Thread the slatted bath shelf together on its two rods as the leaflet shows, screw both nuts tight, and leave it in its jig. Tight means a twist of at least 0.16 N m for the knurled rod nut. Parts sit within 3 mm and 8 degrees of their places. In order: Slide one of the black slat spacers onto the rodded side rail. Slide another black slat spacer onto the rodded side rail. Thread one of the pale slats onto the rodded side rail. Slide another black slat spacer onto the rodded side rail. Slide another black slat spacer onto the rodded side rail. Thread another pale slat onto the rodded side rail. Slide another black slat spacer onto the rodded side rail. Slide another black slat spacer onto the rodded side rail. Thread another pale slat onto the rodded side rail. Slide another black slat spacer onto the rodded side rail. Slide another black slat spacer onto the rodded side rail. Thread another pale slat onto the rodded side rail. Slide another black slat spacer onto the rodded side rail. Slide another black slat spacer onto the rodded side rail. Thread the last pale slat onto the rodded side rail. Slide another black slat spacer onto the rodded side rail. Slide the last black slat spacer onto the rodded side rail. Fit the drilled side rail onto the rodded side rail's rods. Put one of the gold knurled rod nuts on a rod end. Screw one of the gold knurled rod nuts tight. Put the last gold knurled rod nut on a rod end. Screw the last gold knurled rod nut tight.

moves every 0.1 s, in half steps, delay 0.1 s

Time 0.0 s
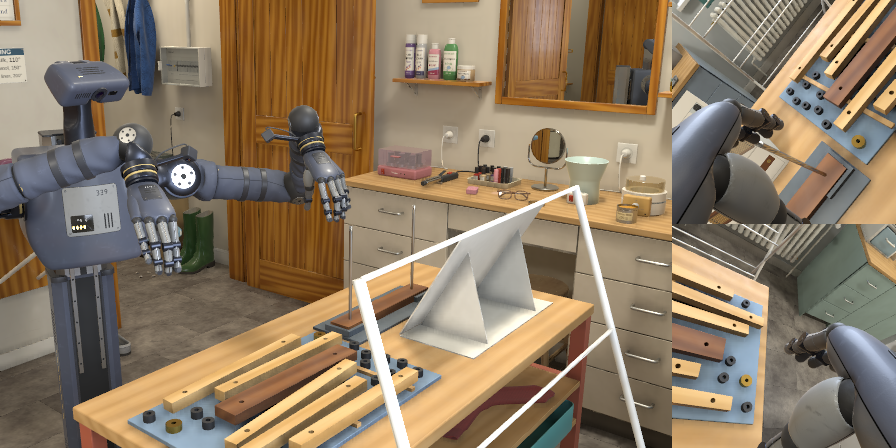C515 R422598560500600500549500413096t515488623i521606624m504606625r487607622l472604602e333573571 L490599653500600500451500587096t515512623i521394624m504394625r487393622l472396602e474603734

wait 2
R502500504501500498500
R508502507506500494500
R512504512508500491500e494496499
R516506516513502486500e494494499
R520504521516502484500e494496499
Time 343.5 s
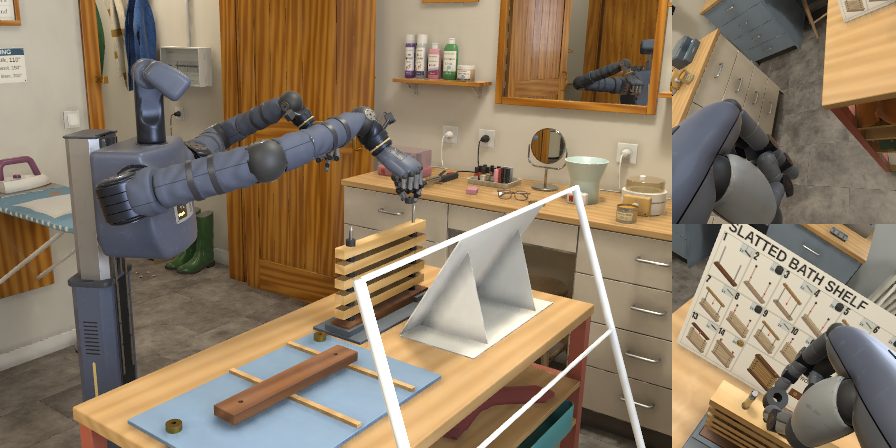C515 R546599689513597520583501444007t516530624i516560625m507545563r490543556l478542551e461568637 L494600791503600499402503518000t521456580i517453624m506456574r490460566l478461560e406584836

Rr500500501l501500501
R500500500t501506499i501495499m500500502
R508502509
R518504520
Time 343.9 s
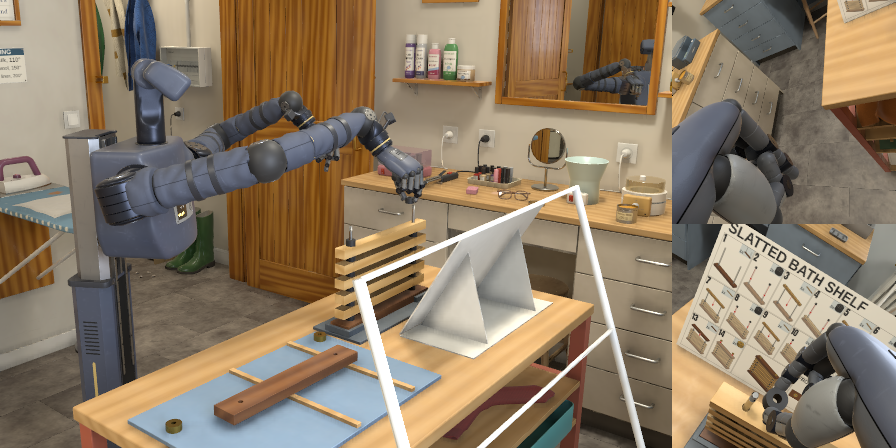C515 R547599689513597520583500444008t516529624i516561625m507545564r490543557l479542552e461568639 L494600791503600499402503518000t521456580i517453624m506456574r490460566l478461560e406584836

R517504519
R508504509
R503504502
R500506500
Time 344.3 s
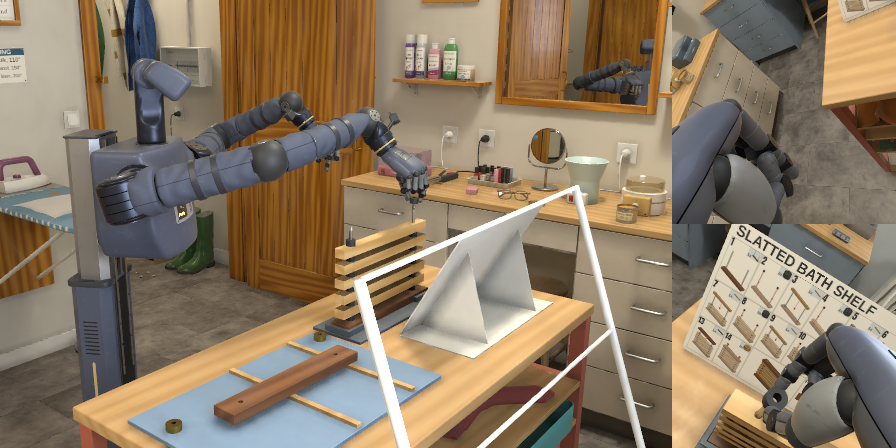C515 R549600692513597520583500444008t516530624i516561626m507545565r490543557l479542552e462569643 L494601792503600499402503518000t521456580i517453624m506456574r490460566l478461560e406584836

R498508499
R498510499
R500516500
R500524500
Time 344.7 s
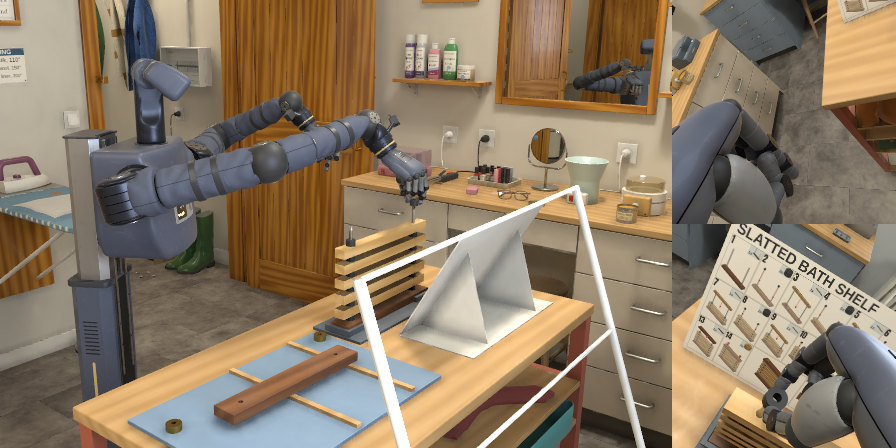C515 R549602692513597520583500444008t516530624i516561626m507545565r490543557l479542552e462570643 L494600791503600499402503518000t521456580i517453624m506456574r490460566l478461560e406584836

R501536498
R499544497
R498542499e503514490
R500528500t500504499i500495499
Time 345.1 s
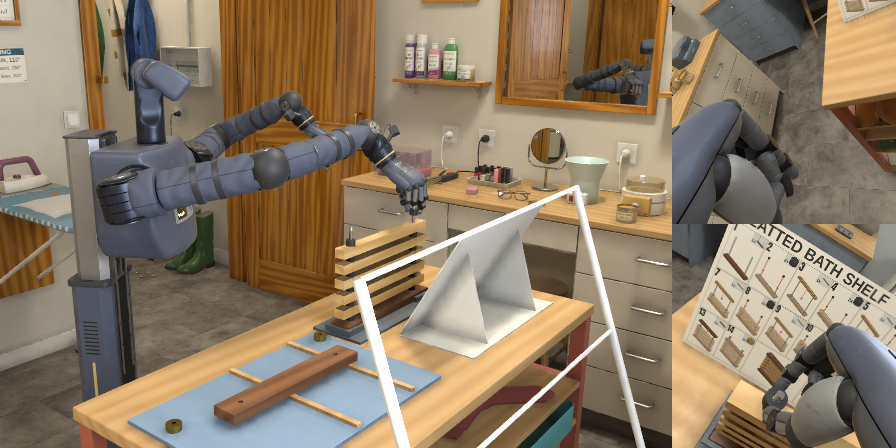C515 R549610692513597520583500444008t516529624i516561626m507545565r490543557l479542552e463574641 L494600791503600499402503518000t521456580i517453624m506456574r490460566l478461560e406584836

R500514500t500501500i500499500
Rt500499500i500501500
Rt500498500i500502500
Rt500497500i500503500
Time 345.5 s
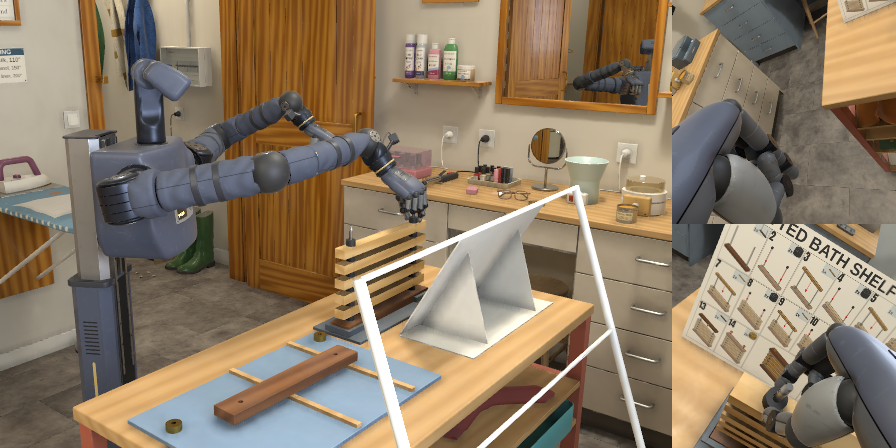C515 R549613692513597520583500444010t516528624i516562626m507545565r490543557l479542552e463574640 L494600791503600499402503518000t521456580i517453624m506456574r490460566l478461560e406584836

Rt500496500i500505500
Rt500495500i500508500m500500502r500500502l500500502
Rt500497500m500497505r500497504l500498505
Ri499504500m499499507r500499504l500499504
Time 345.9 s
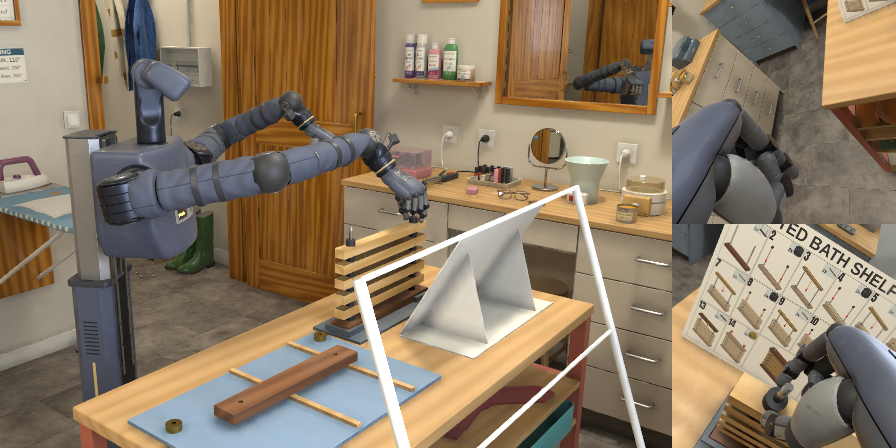C515 R549613692513597520583500444018t516524624i516568626m507545566r490543558l479542553e463574640 L494600791503600499402503518000t521456580i517453624m506456574r490460566l478461560e406584836

Rm499500506
R499496497m500501504r500500502l500500502
R492484486m500500502r500500502
R483472474m500500502r500500502
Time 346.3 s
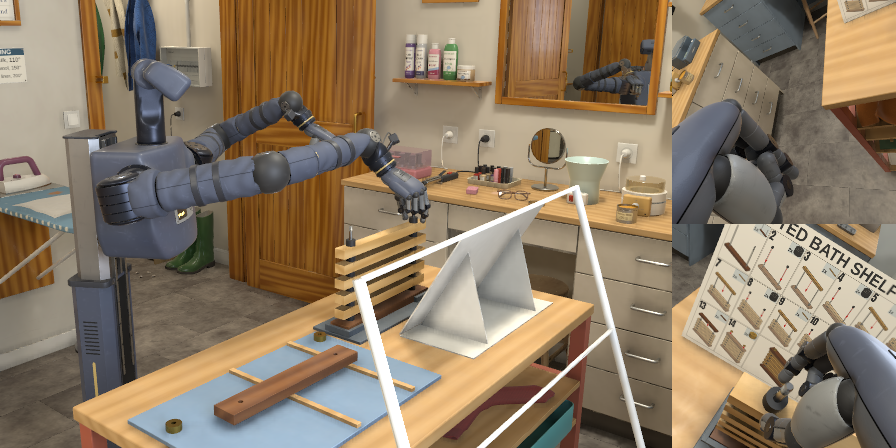C515 R549612691513597520583500444019t515523624i515571626m506544573r490541562l478540557e463574639 L494600791503600499402503518000t521456580i517453624m506456574r490460566l478461560e406584836

R477464468r500500502l500500501
R479466469r500500502
R488478481
Rr500499501l501499501
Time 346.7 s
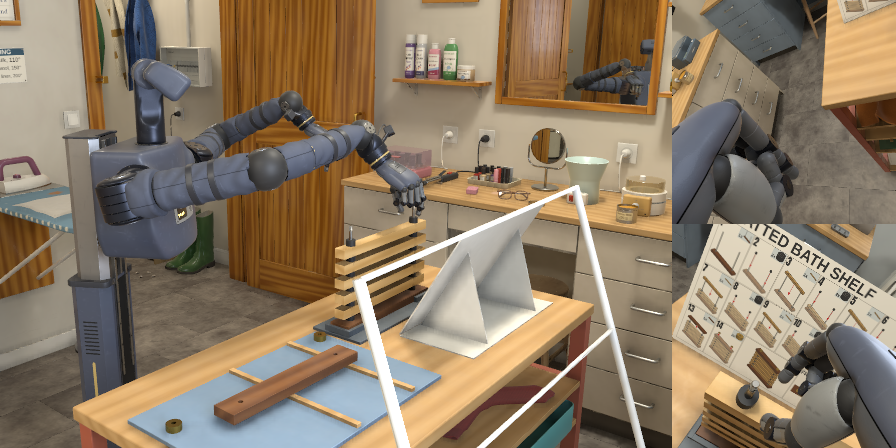C515 R545606685514597520583500444019t515523624i515571626m506543574r490541565l478540558e462571632 L494600791503600499402503518000t521456580i517453624m506456574r490460566l478461560e406584836

R500500500r500499501
hold
hold
Rt499496501i501505501m500500504
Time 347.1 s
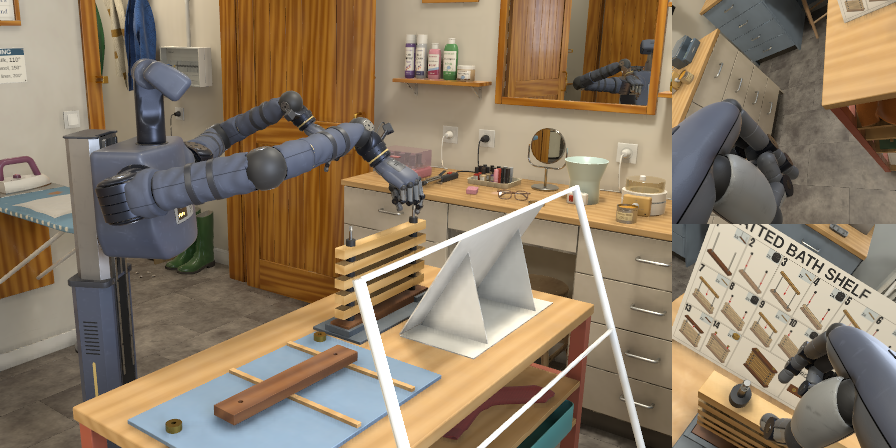C515 R545605685513597520583500444019t515523624i515571626m506543574r490540566l479539559e461570631 L494600791503600499402503518000t521456580i517453624m506456574r490460566l478461560e406584836

Rt499486502i502514502m499505523
Rt500474501i504526500m498528544
Rt500471498i505525499m498551545
Rt501478496i506519497m499552527
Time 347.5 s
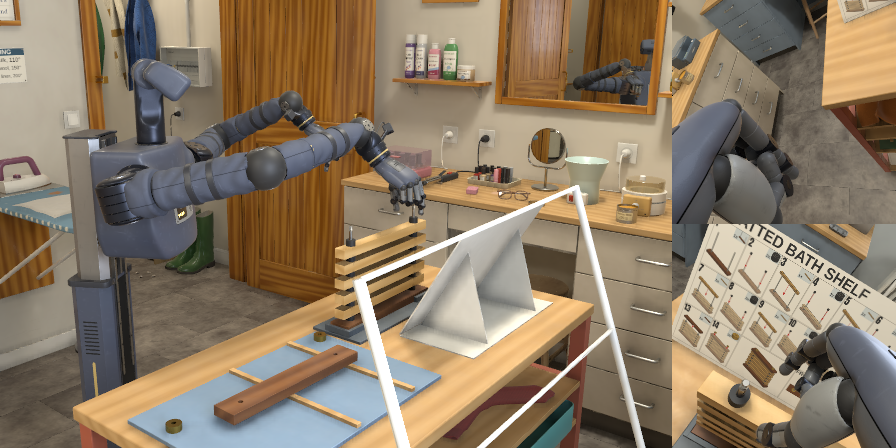C515 R545605685513597520583500444055t515504627i518591627m504556609r490540566l479539559e461570631 L494600791503600499402503518000t521456580i517453624m506456574r490460566l478461560e406584836

Rt500489497i505510497m502537507
Rm502519500
hold
hold
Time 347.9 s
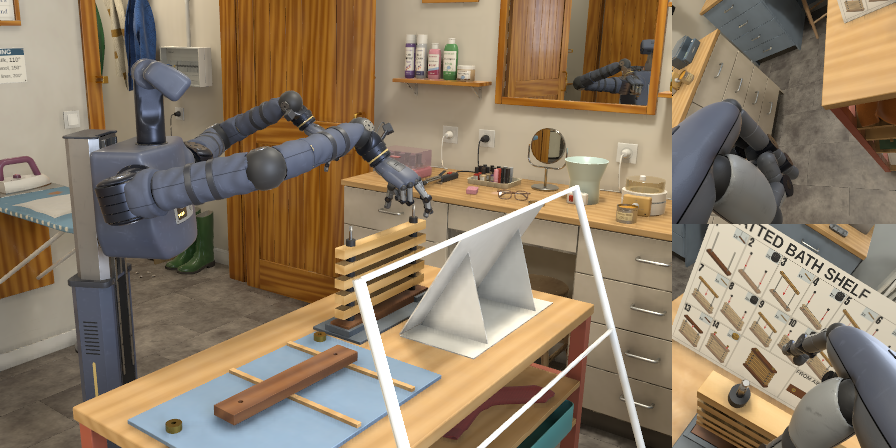C515 R545605685513597520583500444096t515488623i523602625m506605625r490540566l479539559e461570631 L494600791503600499402503518000t521456580i517453624m506456574r490460566l478461560e406584836

R489492487t500511502i501496500m501492500
R477482473t500517502i500491500m500488500
R463472453t500515501m500489500e483478442
R450466439t500510500m500489500
